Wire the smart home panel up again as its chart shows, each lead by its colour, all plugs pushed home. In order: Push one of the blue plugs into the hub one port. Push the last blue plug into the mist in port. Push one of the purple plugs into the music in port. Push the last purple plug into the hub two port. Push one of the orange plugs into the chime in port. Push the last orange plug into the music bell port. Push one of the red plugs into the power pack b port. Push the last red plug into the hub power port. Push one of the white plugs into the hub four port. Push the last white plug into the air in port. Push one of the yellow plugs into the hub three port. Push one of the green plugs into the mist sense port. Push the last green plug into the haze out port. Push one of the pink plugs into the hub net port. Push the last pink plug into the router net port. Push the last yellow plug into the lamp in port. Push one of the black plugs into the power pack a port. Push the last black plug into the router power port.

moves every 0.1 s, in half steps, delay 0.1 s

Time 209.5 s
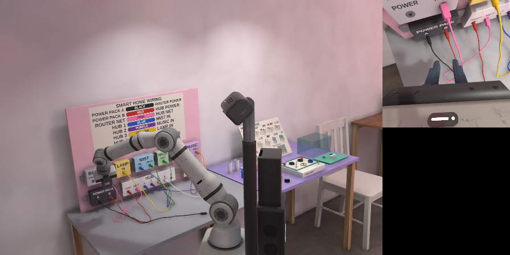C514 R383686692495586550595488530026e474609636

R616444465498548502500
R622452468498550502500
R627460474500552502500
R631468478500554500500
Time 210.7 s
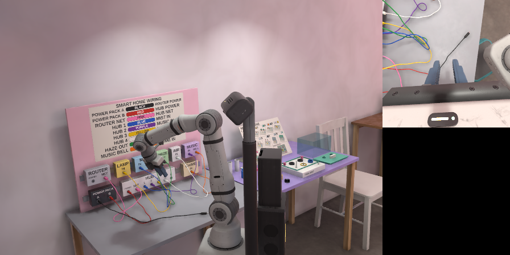C514 R462674681538587531568496427026e519592623

R617558513502552500500
R613568515504550500500
R601578520504548500500
R591588520504544500500
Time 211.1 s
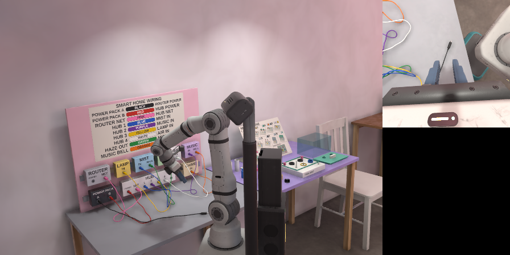C514 R486687683547587517538498407026e522592623

R577600519502540500500
R565608518502536500500
R547612515502528500500
R533610510502518500500
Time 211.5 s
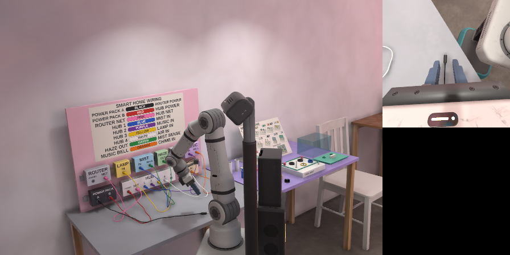C514 R501708687550587504511499401026e514594635

R516588505502510500500
R508558501
R502528500
hold
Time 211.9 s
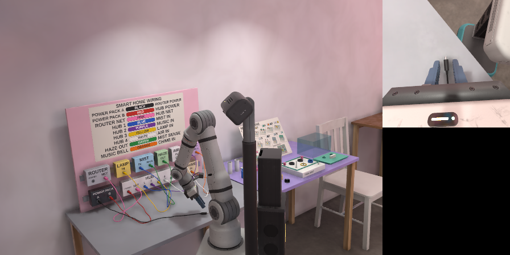C514 R504724688550586502504500400026e507597645

hold
hold
R500512502
R500524502
